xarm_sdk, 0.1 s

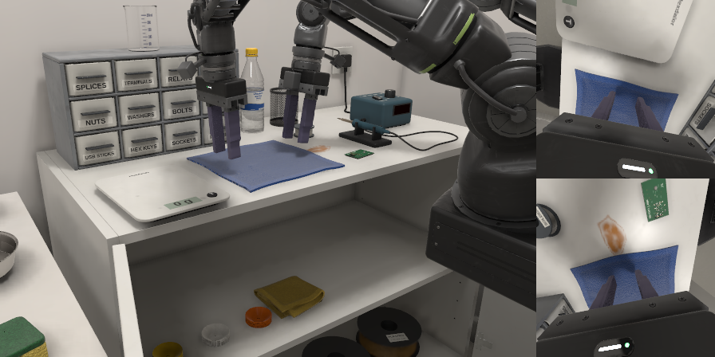R 587 111 848, -2 17 -98, -100 -6 1, 42. L 576 294 850, 0 -7 -100, 100 5 -1, 45. Camera -247 758 1130, 77 -53 -34, -57 -82 0
right.set_servo_cartesian([587.4, 110.7, 848.5, 179.6, 10.0, -86.9])
right.set_gripper_position(323)
left.set_servo_cartesian([576.2, 294.4, 849.6, -179.7, 4.1, 93.1])
left.set_gripper_position(346)

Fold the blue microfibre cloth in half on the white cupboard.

right.set_servo_cartesian([588.5, 113.1, 845.5, 179.9, 10.1, -87.0])
left.set_servo_cartesian([578.7, 294.1, 844.5, -180.1, 4.0, 93.1])
left.set_gripper_position(323)
